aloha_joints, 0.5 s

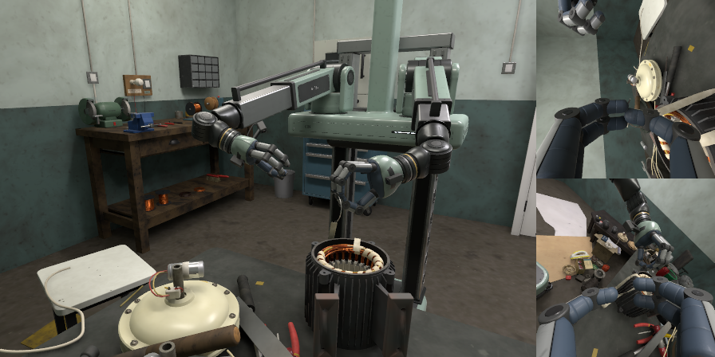R joints 7 79 210 63 -100 -58, 628 -29 258, -14 91 -40, 71 37 60, 18, tips 0 -18 129, 12 17 131, -12 17 131. L joints 12 69 77 87 -51 -108, 681 112 241, 72 -64 -26, -15 21 -97, 0, tips 0 7 129, 12 -5 130, -12 -4 130. Torso joints 692. Camera 1307 350 455, -81 -52 -26, -53 85 -1
[0.213, 1.206, 0.077, 1.526, -0.897, -1.893, 0.00, 0.000, 0.007, 0.129, 0.012, -0.005, 0.130, -0.012, -0.004, 0.130, 0.130, 1.370, 0.210, 1.105, -1.741, -1.014, 0.14, 0.000, -0.018, 0.129, 0.012, 0.017, 0.131, -0.012, 0.017, 0.131, 0.692]

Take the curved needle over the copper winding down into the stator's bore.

[0.111, 1.322, 0.076, 0.953, -0.551, -0.984, 0.00, 0.000, 0.006, 0.128, 0.012, -0.003, 0.129, -0.012, -0.002, 0.129, 0.129, 1.370, 0.210, 1.106, -1.742, -1.015, 0.14, 0.000, -0.018, 0.129, 0.012, 0.017, 0.131, -0.012, 0.017, 0.131, 0.692]
